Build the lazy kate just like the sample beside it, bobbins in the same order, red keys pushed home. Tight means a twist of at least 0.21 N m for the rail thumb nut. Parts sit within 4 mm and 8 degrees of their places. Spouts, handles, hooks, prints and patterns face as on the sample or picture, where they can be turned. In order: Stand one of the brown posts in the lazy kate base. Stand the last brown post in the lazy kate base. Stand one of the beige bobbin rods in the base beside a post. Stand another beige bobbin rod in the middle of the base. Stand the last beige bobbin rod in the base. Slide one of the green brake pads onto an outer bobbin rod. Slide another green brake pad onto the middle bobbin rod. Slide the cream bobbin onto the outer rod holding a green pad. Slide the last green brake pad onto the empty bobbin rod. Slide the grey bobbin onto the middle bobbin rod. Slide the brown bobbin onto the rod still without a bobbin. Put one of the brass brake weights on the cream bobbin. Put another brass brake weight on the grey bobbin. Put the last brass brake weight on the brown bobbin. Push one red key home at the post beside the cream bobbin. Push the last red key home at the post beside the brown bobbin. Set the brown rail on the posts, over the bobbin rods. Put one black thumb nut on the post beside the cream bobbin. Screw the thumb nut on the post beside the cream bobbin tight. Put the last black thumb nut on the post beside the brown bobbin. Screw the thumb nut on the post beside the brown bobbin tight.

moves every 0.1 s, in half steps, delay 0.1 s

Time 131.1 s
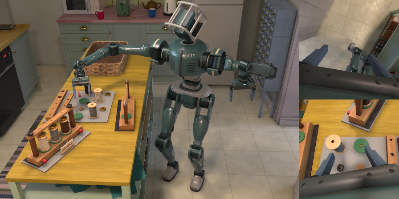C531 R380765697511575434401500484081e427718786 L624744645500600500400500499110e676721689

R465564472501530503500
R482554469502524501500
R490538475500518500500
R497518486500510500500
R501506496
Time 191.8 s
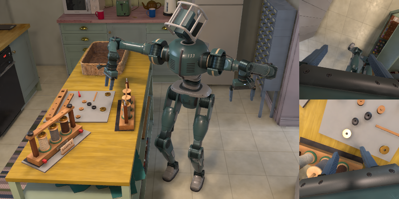C531 R421759717477596487452501588057e431714801 L624744645500600500400500499110e676721689

R480540578500536500500
R482542579500534500500
R484540578502534501500
R490540577502534501500e535546552
R495538573500534500500
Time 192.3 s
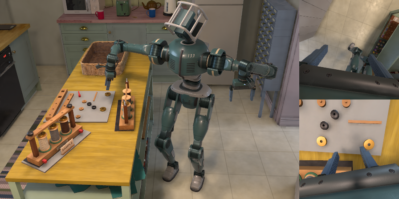C531 R416770739474596495484500599057e439727818 L624744645500600500400500499110e676721689

R500534565500530500500
R504528553503522499500
R505520537501516498500
R503512517500510500500
R502504504
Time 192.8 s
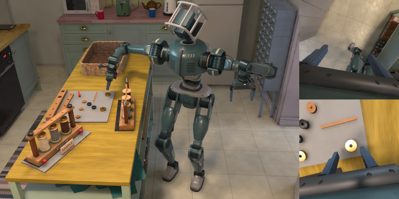C531 R416778754474597501507501600057e447733826 L624744645500600500400500499110e676721689

R500500500
hold
R498502499
R496520499
R493538500
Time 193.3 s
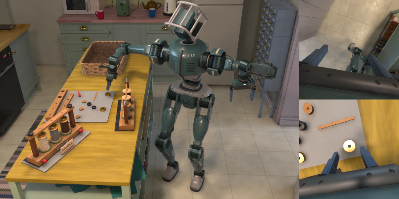C531 R416780754474597502507500600057e447733826 L624744645500600500400500499110e676721689

R490550501
R488552500
R490546501
R493532500e493484496
R497518501
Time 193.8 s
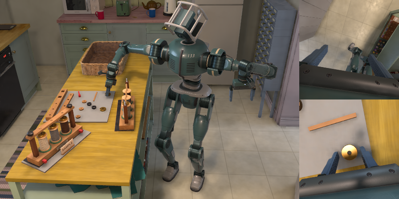C531 R413792754474597502507500600057e446731826 L624744645500600500400500499110e676721689

hold
hold
hold
R500502500500500500470
hold
hold
